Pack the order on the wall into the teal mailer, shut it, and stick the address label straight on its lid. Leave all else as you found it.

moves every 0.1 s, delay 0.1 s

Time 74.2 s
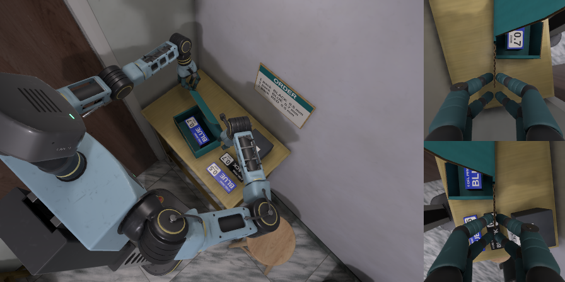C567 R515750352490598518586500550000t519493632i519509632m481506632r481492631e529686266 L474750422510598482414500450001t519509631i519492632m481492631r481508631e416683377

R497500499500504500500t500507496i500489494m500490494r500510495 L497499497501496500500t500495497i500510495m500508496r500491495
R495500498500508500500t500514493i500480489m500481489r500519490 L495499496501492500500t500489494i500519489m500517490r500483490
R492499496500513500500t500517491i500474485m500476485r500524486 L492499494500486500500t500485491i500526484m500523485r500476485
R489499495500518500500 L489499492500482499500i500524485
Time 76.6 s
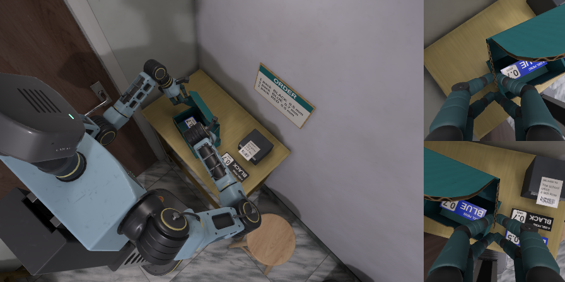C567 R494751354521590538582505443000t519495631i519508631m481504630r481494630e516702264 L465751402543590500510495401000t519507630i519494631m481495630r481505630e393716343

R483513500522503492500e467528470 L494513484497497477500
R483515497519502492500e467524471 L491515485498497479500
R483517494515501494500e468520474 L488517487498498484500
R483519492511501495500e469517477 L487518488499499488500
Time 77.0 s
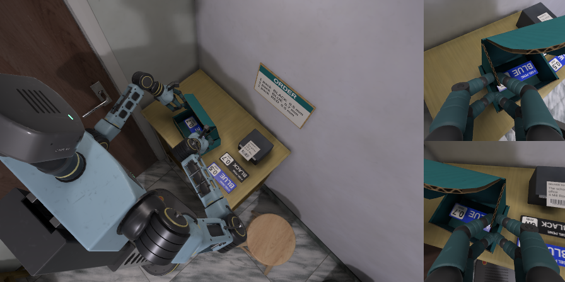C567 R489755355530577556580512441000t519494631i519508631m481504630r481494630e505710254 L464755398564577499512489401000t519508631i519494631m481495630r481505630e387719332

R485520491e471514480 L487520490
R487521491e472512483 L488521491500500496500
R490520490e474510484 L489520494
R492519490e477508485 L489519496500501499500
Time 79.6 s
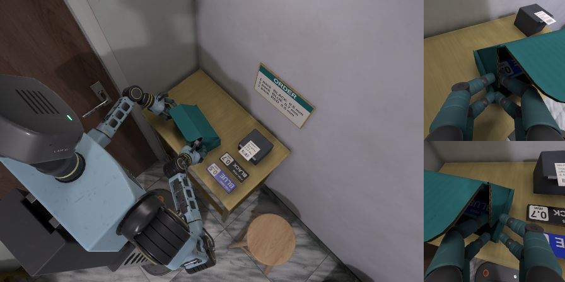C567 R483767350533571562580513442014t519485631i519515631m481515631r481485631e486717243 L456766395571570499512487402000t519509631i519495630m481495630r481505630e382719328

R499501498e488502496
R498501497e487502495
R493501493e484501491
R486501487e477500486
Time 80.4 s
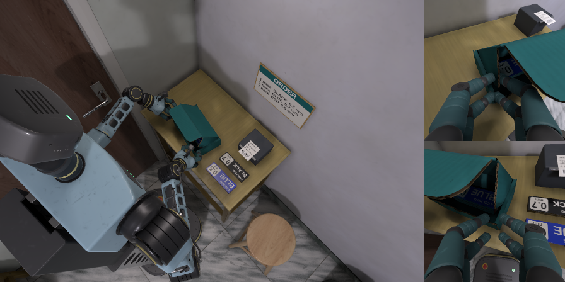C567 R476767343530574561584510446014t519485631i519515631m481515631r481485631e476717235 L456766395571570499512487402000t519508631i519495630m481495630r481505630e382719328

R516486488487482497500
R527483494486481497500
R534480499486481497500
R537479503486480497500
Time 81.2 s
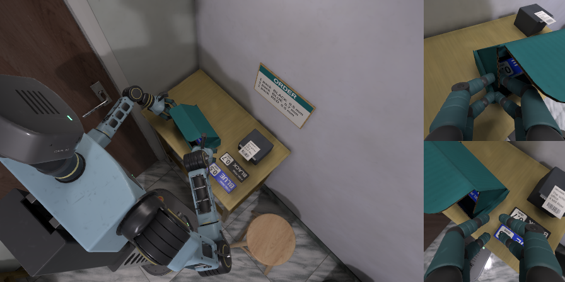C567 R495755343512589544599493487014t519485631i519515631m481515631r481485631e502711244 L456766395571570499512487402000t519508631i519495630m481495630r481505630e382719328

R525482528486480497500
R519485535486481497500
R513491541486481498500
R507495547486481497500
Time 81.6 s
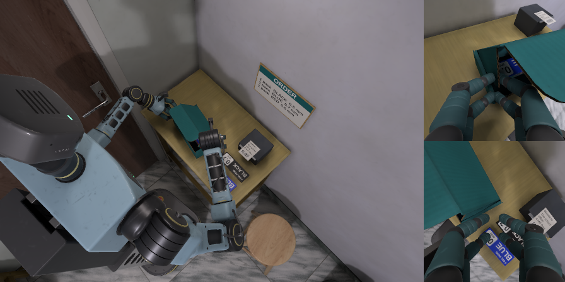C567 R502750353506595530599490511014t519485631i519515631m481515631r481485631e508708261 L456766395571570499512487402000t519508631i519495630m481495630r481505630e382719328

R502501549486480497500
R497506550486480497500
R494513547486480497500
R492521542487480497500 Li501519490
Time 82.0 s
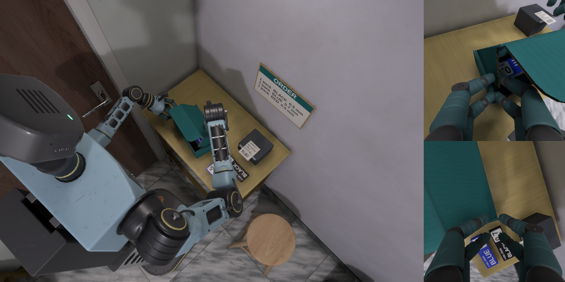C567 R502752369504599514593491535014t519485631i519515631m481515631r481485631e506701285 L456766395571570499512487402000t519508631i519495630m481495630r481505630e382719328

R492527533489483497500
R493531522491486498500
R495530511494491498500 Lt500490495i501510496m500512494r500488494
R497526503 Lt500501500i500500501m500501500r500501500
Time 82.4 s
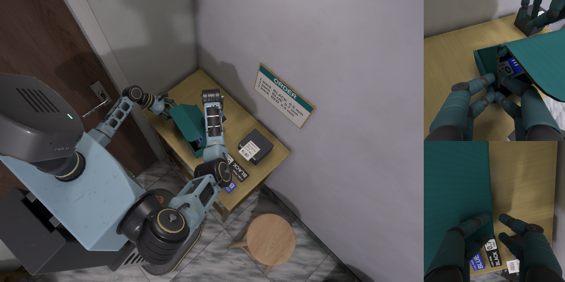C567 R500761378504600502586495551014t519485631i519515631m481515631r481485631e497693301 L456766395571570499512487402000t519509631i519495630m481495630r481505630e382719328

R499519499 L500501499t500502500i500498500m500498500r500502500
R500511498 L500501499t500504500i500496500m500496500r500504500
L497501498t500505500i500493500m500493500r500506500
L493501496t500505499i500491500r500506500
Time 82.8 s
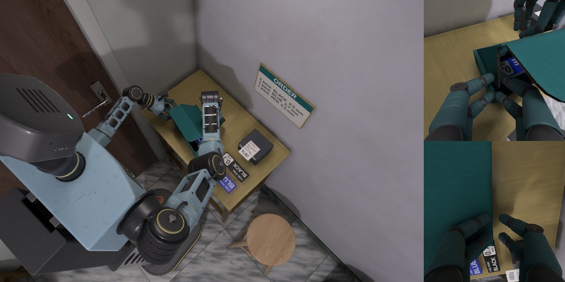C567 R500766379505600502585495553012t519487630i519515631m481515631r481486630e494692303 L456766395571571499512487402006t519513631i519491630m481491630r481509631e382719328

Rr500498501 L485500491501501501500t500495500i500497501m500503501r500496501
Rt500497501 L476500485503501501500t500495500i500498501m500503501r500496500
L473499476507504502500t500496500i500498501m500504500r500495500e481498472
Rr500497501 L476497467512507503500t500495500m500505500r500495500
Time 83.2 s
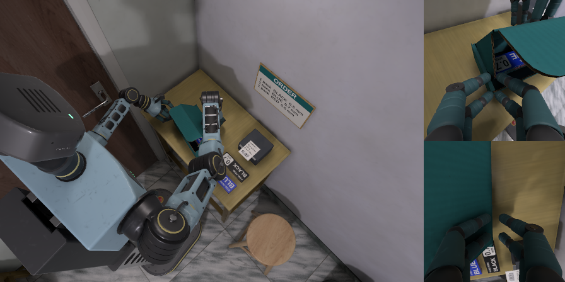C567 R500766379505600502585495553012t519487630i519515631m481515631r481486630e494692303 L450767391570572500511490401008t519510631i519486631m481491631r481508631e377719323

L482495462517511504500
Rt499496502 L486494461520513505500t500496500
Rr500496502 L489492463520513505500t500498499i500506499m500506498r500494498
Rt499495502 L492491466520513505500t500492496i500516494m500516492r500484492
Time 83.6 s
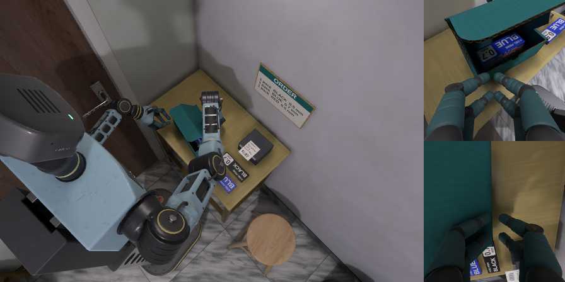C567 R500766379505600502585495553012t518487631i519515631m481515631r481486631e494692303 L444765379566575507498511401004t519506631i519485631m481493632r481506632e368716310

L497489469520513505500t500486492i500525488m500524485r500475485
Rr500496501 L502488472521513505500t500486492i500523487m500526483r500473483
Rt500495501 L506486475521513505500t500493496i500512494m500517490r500482490
Rr500495501 L509485477521513505500t499500500i500502499m500507496r500493496
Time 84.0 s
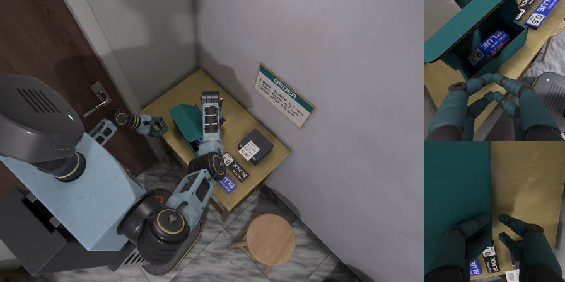C567 R500766379505600502585495553013t518486631i519515631m481515631r481486631e494692303 L444762370563576515482533407000t519503629i519492629m481495631r481505631e362711301

Rt500494501 L511484478520513505500t500502501i500499500m500504498r500496497
L512484478520513505500t500502501i500499500m500504498
L513484478521513505500m500504498
R498503497501500499500 L513485479521513505500t500498499i500504498m500508496r500492496
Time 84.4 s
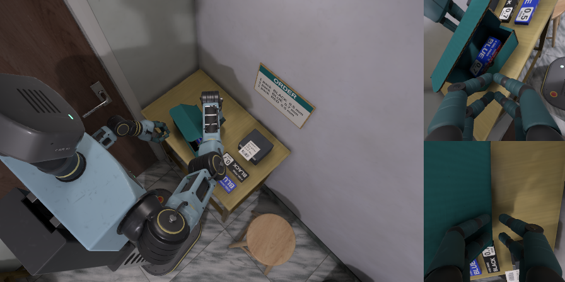C567 R500766379505600502585495552013t518486631i519515631m481515631r481485631e494692303 L447756363562575524467552421000t519505630i519490630m481494631r481506631e359708296

R499503498502500497500 L514485479521513505500t500491495i500514493m500517490r500483490
R499505498503500495500t500494502r500495502 L515485481521513505500t500486492i500521488m500523484r500476484
R500506498503500495500 L518485483521513505500t500490495i500516492m500519488r500480488
R499506498503500495500 L522486486521512505500t500497499i500506498m500509495r500490495
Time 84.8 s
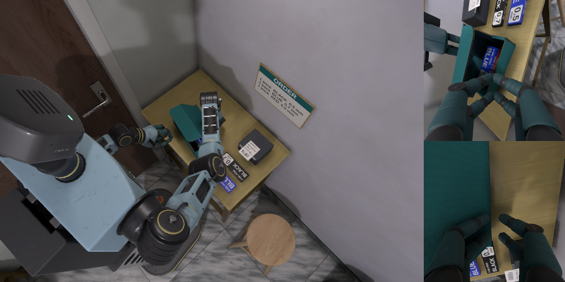C567 R500766379509600505585490552014t518485631i519515631m481515631r481485631e495693302 L452751357562572533453567442000t519503629i519493628m481495630r481505630e358705292

R499507498r500495501 L521489490517510504500t500502501i500497501m500501499r500499499
L514493494t500502501m500501499
Lt500502500
Rt501495501 L500499499501501500500t500498499i500503499m500506497r500494497
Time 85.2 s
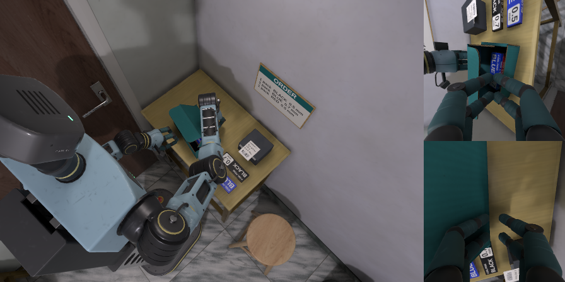C567 R501766379511599506584488552014t518485631i519515631m481515631r481485631e495694301 L458749355562569538446572457000t519506630i519490629m481493630r481506630e360705291

Rr500496501 Lt500491495i500513493m500515491r500485491
Lt500500502i500499502m500497501r500503501
Lm500496502
Rt500495502 Lt500502502m500495502r500504502
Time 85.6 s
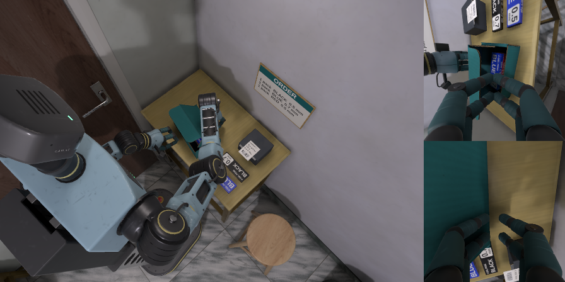C567 R501766379511599506584488552014t519485631i519515631m481515631r481485631e495694301 L458749355562569538446572457000t519505631i519490630m481492630r481507630e360705291

L500500500i500502501m500498501r500502501
L500500501t500499500i500503500m500501500r500500501
Lt500499500i500504500m500497500r500503500
Lt500500499m500498500r500501500
Lt500493497i500511495m500509496r500490495
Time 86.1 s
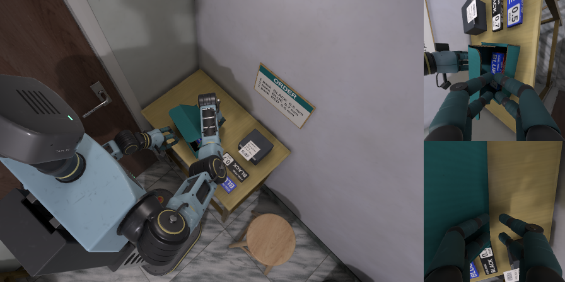C567 R501766379511599506584487552014t519485631i519515631m481515631r481485631e495694301 L458749355562569538446572457000t519506631i519491632m481489631r481510631e360705291

Lt500487493i500519489m500520490r500480489
Lt500486493i500520488m500520489r500480489
L501500499501501500500t500494497i500509495m500507497r500493497
L506498499504502501500t500499499i500502498m500499500r500501500
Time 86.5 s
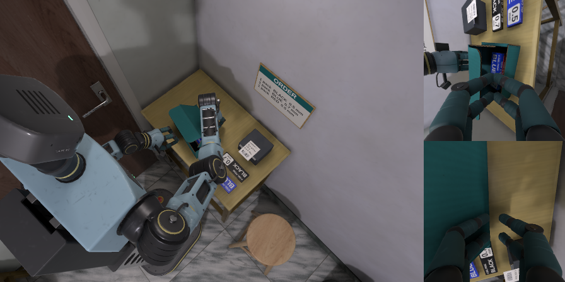C567 R501766379511599506584487552014t519485631i519515631m481515631r481485631e495694301 L458749355562569538446572457000t519504630i519493630m481494629r481505629e360705291

L511496498507504502500t500500499
L510496498506504502500i500502499
L506497498504503501500
Lr500499500
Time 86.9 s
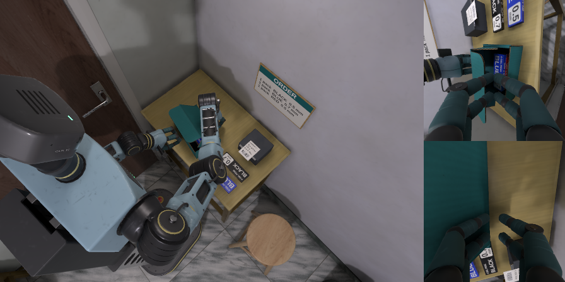C567 R501766379511599506584487552014t519485631i519515631m481515631r481485631e495694301 L461748355562567539443574464000t519505630i519492630m481492629r481506629e362706292

Rt499495501
Rr500496502 L499500500m500502500
Lt500498500i500503499r500498500
L500499500
L501497501
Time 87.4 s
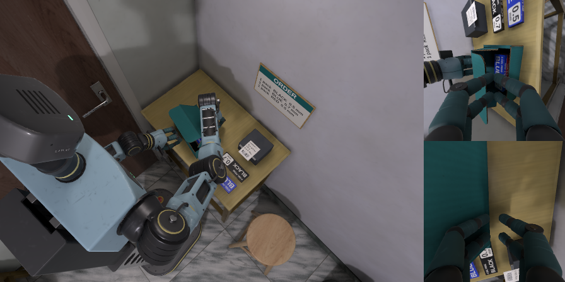C567 R501767379511599506584487552014t518485631i519515631m481515631r481485631e495694301 L461748355563567539443574465000t519505630i519492630m481492630r481506630e362706292

L502496502500500499500r500498499
L504497504m500502499
L506499505r500497499
L509500506m500503499
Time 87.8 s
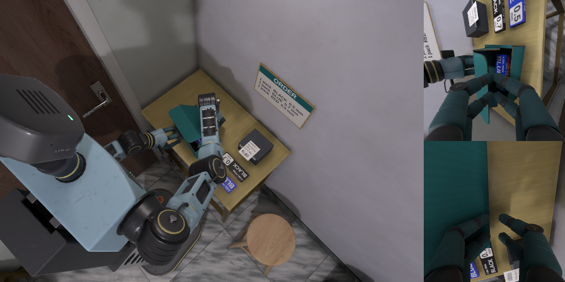C567 R501767379511599506584487552014t518485631i519515631m481515631r481485631e495694301 L462747355563567539443574465000t519505630i519492630m481492630r481506630e363707293

R498504497501500499500t500494502r500495501 L508503505
R498504497501500498500 L505509502
R497505496t501494502 L502517500
R496505496502500497500 L501523500
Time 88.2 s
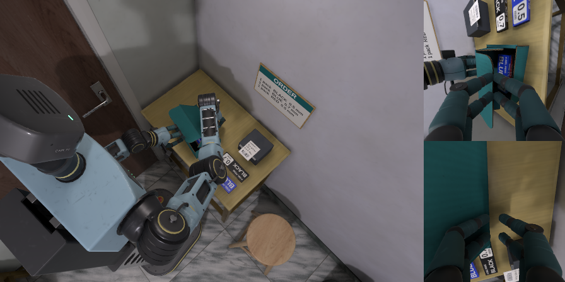C567 R501766379512599507584486552014t518485631i519515631m481515631r481485631e495695301 L465748357563567539443575465000t519505630i519492630m481493630r481506630e365709294

R496506496502500497500 L502526501t500496499i500506498m500506498r500494498
R496506496502500497500r500495501 L504525503
R496506496502500497500 L507523505t500495498r500496498
R496506496501500496500r500494501 L510521506i500506498r500495498
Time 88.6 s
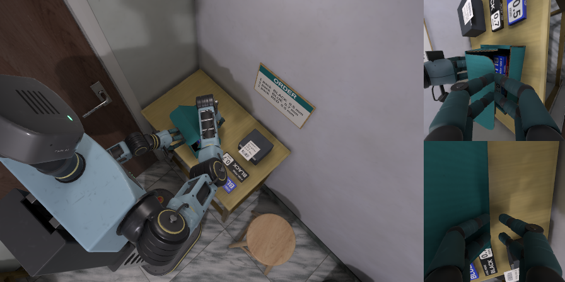C567 R500767379514599509584483552013t519486631i519515631m481515631r481486631e496696299 L465757357563567539443575465000t519505631i519494630m481494629r481505630e366710296

R496506497501500496500 L512518508m500505498
R497506497501500496500t500492502r500493502 L513515509t500494497i500507497m500506497r500493497
R497505497 L511511508t500493497i500509496m500508496r500491496
R497505497501500498500r500492502 L507507505t500491496i500510496m500509496r500490495
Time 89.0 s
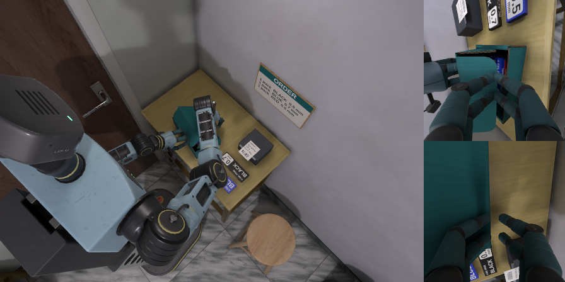C567 R500767379517598511583479552012t519487631i519515631m481515631r481486630e495697298 L469763360563567539443575465000t519505631i519494630m481494630r481506630e371712300

Rt500491503 Li500511495m500510495r500489494
Lt500490495i500512494m500511494r500487493
Rt500490503r500492502 L500499500t500489495i500514493m500513494r500486493
Rr500491503 Lt500488494i500515492m500514493r500485492
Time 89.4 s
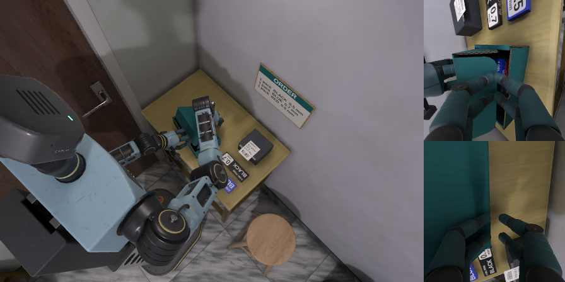C567 R500767379518598512583478552012t519486631i519515631m481515631r481486630e496697298 L471764361563567539443574465000t519505631i519495630m481494630r481505630e371713300

L501500500t500491495i500511494m500510495r500489494
R497505497501501498500t500489503 L503502501t500498499i500501500m500500499r500499499
R497506497501501497500 L505504503
R496506496503501494500r500490503 L504507502t500498499i500500499r500499499e502504510
R495506496505501492500 L501510500m500501500e498504511
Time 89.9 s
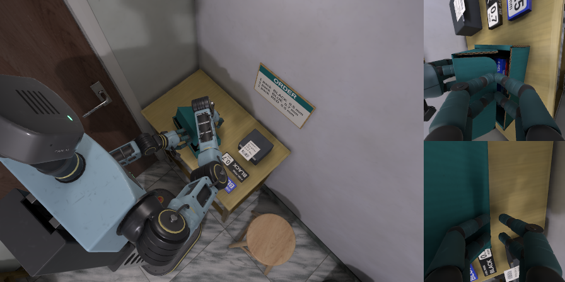C567 R500767379520597513583476551013t519486631i519515631m481515631r481486631e496698297 L472765361563567539443575465000t519506631i519494630m481493629r481506630e372713301

R494506495507501488500t500489502r500490502 L497511498500501501500t500498499e495502508
R493507494508501486500 L495511496i500501500e495501503
R492507494509500485500 L494508496
R492507493509500484500e499509490 L494505496
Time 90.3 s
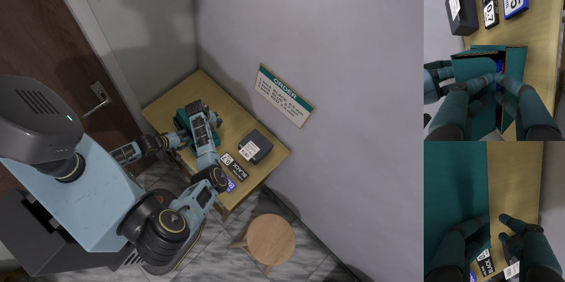C567 R499766378533593520579462548014t519485631i519515631m481515631r481486631e496701293 L471768361563567539442574465000t519506631i519493629m481493629r481507630e371714303

R492507494510500484500 L495503497
R492508494510500484500t500489503 L495501497r500497499
R493508494509500486500r500490503
R493508494507500488500r500489503 Lm500501500
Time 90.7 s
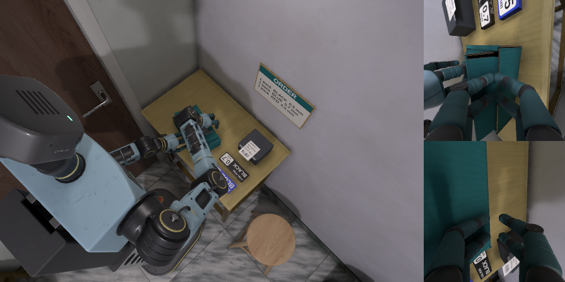C567 R498767377548583529571444543013t519485631i519515631m481515631r481486631e495703291 L469769359563567539443574465000t519506631i519493630m481493630r481507630e369713302

R495507495505500492500t500488503 L498500499
hold
R497506497
R497506497 L500500500
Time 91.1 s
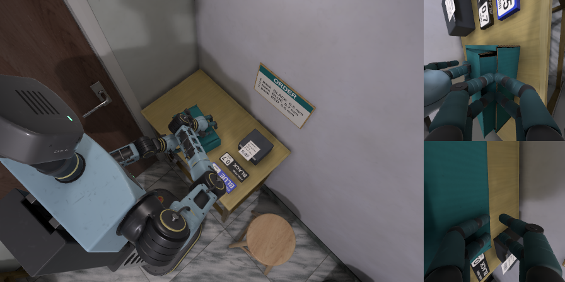C567 R497767377555576534566436539013t519486631i519515631m481515631r481486631e494704290 L469769359563567539442574465000t519506631i519493630m481493630r481507630e369713302

Rt499488503r500488503 Lr500497499
hold
L496499499
L491499496m500502499
Rt500487503 L481496497t500499499i500500499m500501499r500498499
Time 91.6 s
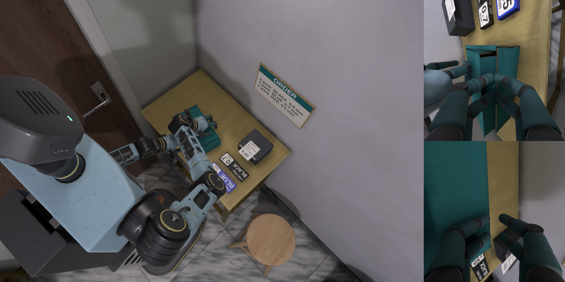C567 R497767377555576534565435539013t518485631i519515631m481515631r481486631e494704290 L468769359563567539442574465000t519506631i519493630m481493630r481507630e368713302

Rr500487503 L472491501499499501500t500505500i500495500m500496500r500504500
L467485513498499503500t500512500i500489501m500490501r500510501
Rr500487502 L466479529497500504500t500514500i500488501m500489501r500512501
Rt500487502 L470475543496500505500t500510500i500491501
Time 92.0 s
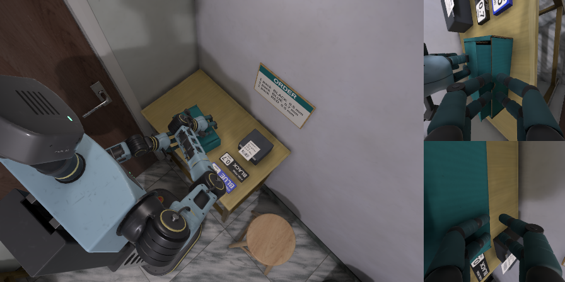C567 R497767377555576534565435539014t519485631i519515631m481515631r481486631e494704290 L458765362561570538441572464015t519516631i519485631m481486631r481514631e360712304

L473474552496500505500t500504500
L477473556496500505500
Rr500487503 L478473557497500505500
R496507496501500497500 L479473557497500506500t500499500i500501500
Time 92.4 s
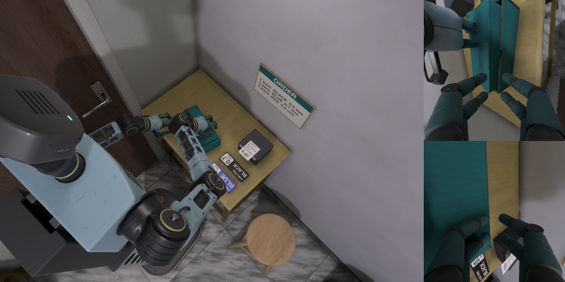C567 R497767377555576534565435539014t519485631i519515631m481515631r481485631e494704290 L450757380557575534437567460024t519520631i519480631m481481631r481519631e354714319

R495509495504499493500 L479474557497499506500
R493511494507499488500r500487503 L479474557497499506500
R493512494509499485500t500487503 L480475555497499505500
R493511494509499484500 L483478548497500504500
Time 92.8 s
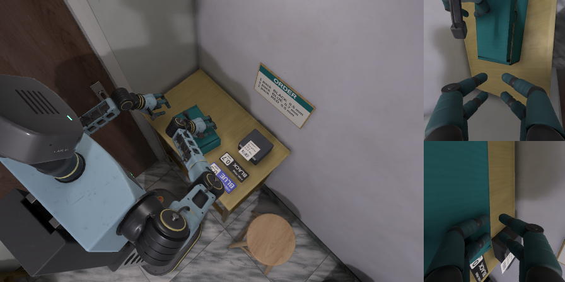C567 R496767376563567539557426535013t519486630i519515631m481515631r481486630e492705290 L443748399552579532433561458022t519519631i519481631m481481631r481519631e354714335

R494512495508499486500t500486504r500485503 L487484537498500503500
R495510495507500489500t500485504 L492489524499500502500
R497509496505500493500r500484504
Rt500484504
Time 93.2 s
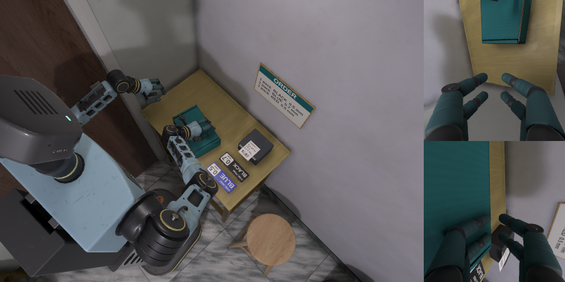C567 R495768376571555544546416529013t518486631i519515631m481515631r481486631e488706290 L439744409550581530431558457022t519519631i519481631m481481631r481519631e355713343

R498509497t500484503
Rr500484503
Rt500484503
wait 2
Rt500483503r500483503
hold
L501501501
Rt501483502
hold
Rt501482502 L501501501
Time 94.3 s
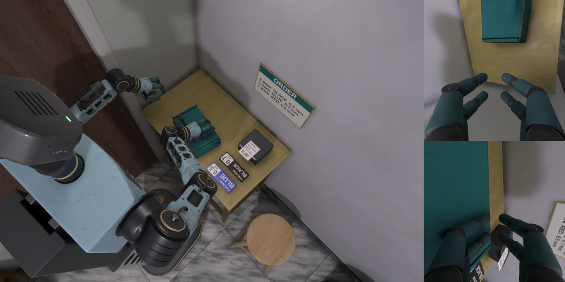C567 R495768376572554544546416529013t519486631i519515631m481515631r481486631e488706290 L440744409549581531431558457022t519519631i519481631m481481631r481519631e355713344

Rr500482502
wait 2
R499502497
R502494494t500478502i500504500m500504500r500478502
R513489482498498502500e531500481
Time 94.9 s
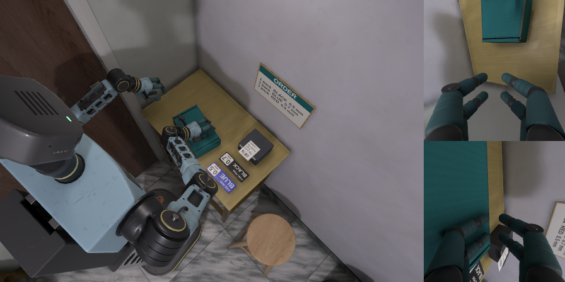C567 R495767376571554544546416529018t519481631i519516631m481515631r481481631e489706290 L440744409549581530431558457022t519519631i519481631m481481631r481519631e355713344

R527488468495495506500t500481501r500481501
R541494453493493509500
R550501446493493509500t500507498i500491497m500492497r500510497
R552510444493493509500t500523494i500478491m500478491r500531491e553485443
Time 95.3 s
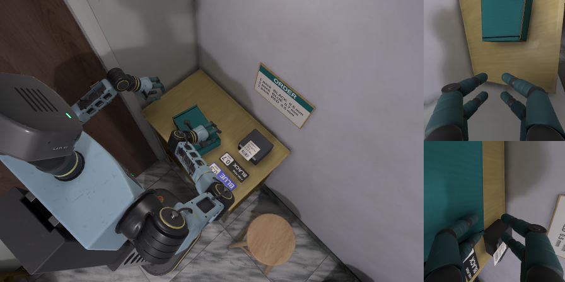C567 R505764364563563545551422537033t519468632i519518631m481518631r481468632e506706276 L440744409549581530431558457022t519519631i519481631m481481631r481519631e355713344

R552516445493493509500t500532489i500467482m500468482r500544481e546481446 Le504501499
R549519448493493509500t500526489i500472482m500472482r500537481e539478450
R545520451493494508500t500493504i500518507m500517507r500490505e531478454
R537518460494495507500i500520508m500517507
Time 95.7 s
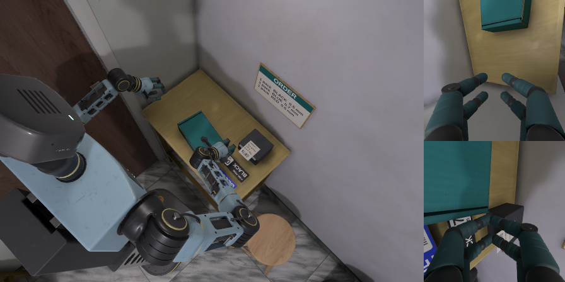C567 R522770347553572545555431547000t519489627i519501624m481503625r481491627e520699258 L440744409549581530431558456022t519519631i519481631m481481631r481519631e356713343

R527513471496496505500
R515508483
Rm500504501
R501501497r500499500
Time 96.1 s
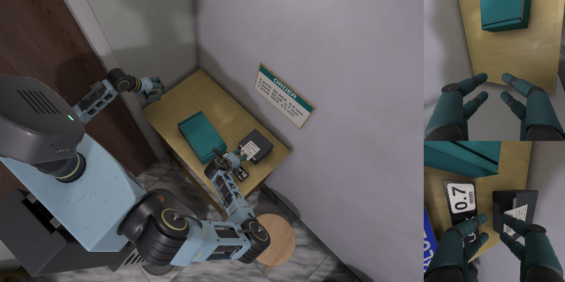C567 R529774339548576544556435551021t519481631i519518631m481518631r481481631e524695252 L440744409549581530431558457022t519519631i519481631m481481631r481519631e356713343

hold
hold
hold
R501495501499500501500
R503491504
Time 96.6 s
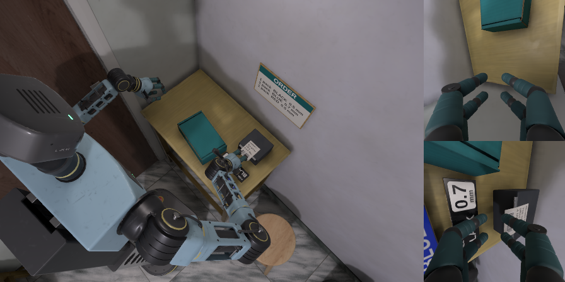C567 R529774339548576544556435551022t519481631i519519631m481519631r481481631e524695251 L440744409549581530431558457022t519519631i519481631m481481631r481519631e356713343

R507491507
R509494509
R510498509
R509499509
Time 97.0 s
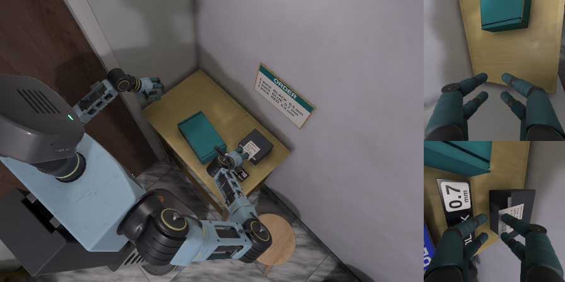C567 R531772342547577543557436552022t519481631i519519631m481519631r481481631e524694253 L440744409549581530431558457022t519519631i519481631m481481631r481519631e356713343

hold
R503499503
hold
Rt500505500i500494500m500495500r500505500
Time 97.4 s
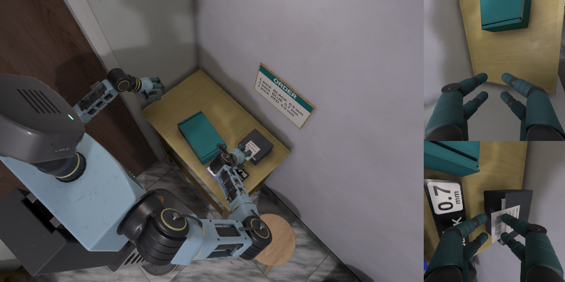C567 R533772344547577543556436552022t519481631i519519631m481519631r481481631e524694254 L440744409549581530431558457022t519519631i519481631m481481631r481519631e356713343

hold
Rt499505500m500495500r500505500
Rt499505500i500494500m500495500r500505500
Rt500505500i500494500m500495500r500505500
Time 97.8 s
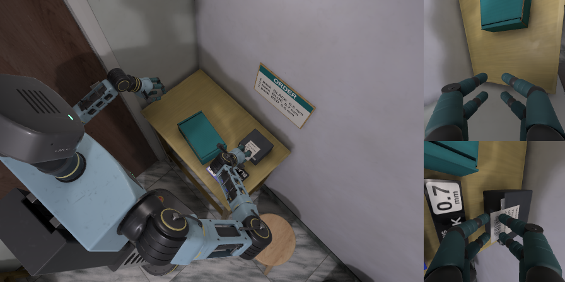C567 R533772344547577543556436552011t519486631i519514631m481514631r481486631e524694254 L440744409549581530431558457022t519519631i519481631m481481631r481519631e356713343

Rt500505500i500494500m500495500r500505500
Rt500505500i500497500m500495500r500505500
R500500499t500506500i500499499m500497500r500506500
Rt500502499i500496498m500497499r500502499
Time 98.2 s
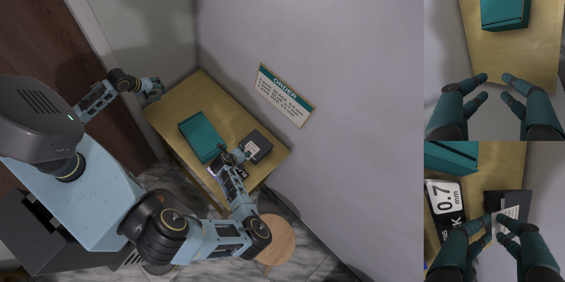C567 R533771344547577543556436552005t518490632i519511632m481510632r481490632e525694254 L440744409549581530431558457022t519519631i519481631m481481631r481519631e356713343

Rt500505497i500489496m500492496r500506497
Ri500489496m500491496
hold
Ri500492497
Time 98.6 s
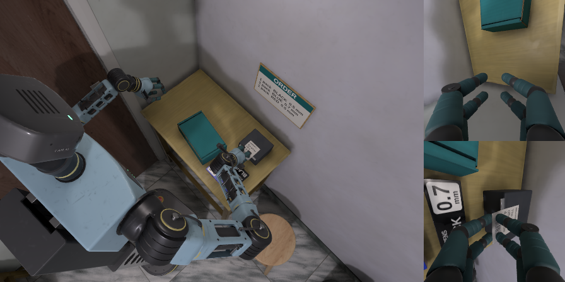C567 R533771344548576543556436552002t518491631i519509631m481509631r481492631e525694254 L440744409549581530431558457022t519519631i519481631m481481631r481519631e356713343

hold
hold
Rt500503499
Rm500493497
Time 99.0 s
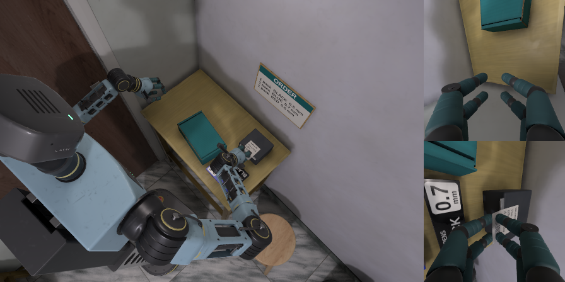C567 R533771344548576544556435552001t518492631i519509631m481509631r481492631e525694254 L440744409549581530431558457022t519519631i519481631m481481631r481519631e356713343

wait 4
L499499499
hold
R497499498
R498496499
